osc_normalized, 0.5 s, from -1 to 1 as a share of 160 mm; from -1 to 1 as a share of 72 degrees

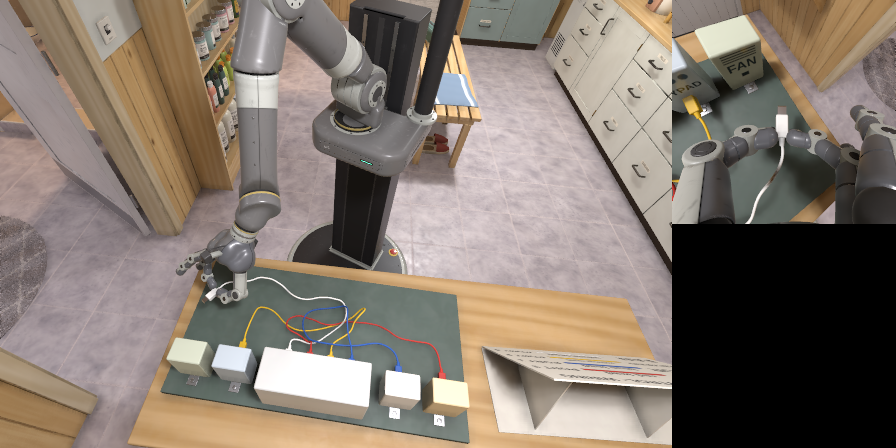R 622 -86 101, 56 -21 -80, -22 -97 10, 9, tips 0 -20 158, 30 95 176, 0 13 160, -30 95 176. Base. Camera 850 355 886, -56 -28 -78, -49 87 4

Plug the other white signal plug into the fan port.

[0.246, 0.071, -0.099, 0.004, -0.001, 0.318, 1.00, 0.000, 0.000, 0.000, 0.000, 0.000, 0.000, 0.000, 0.000, 0.000, 0.000, 0.000, 0.000, 0.000, 0.000, 0.000]
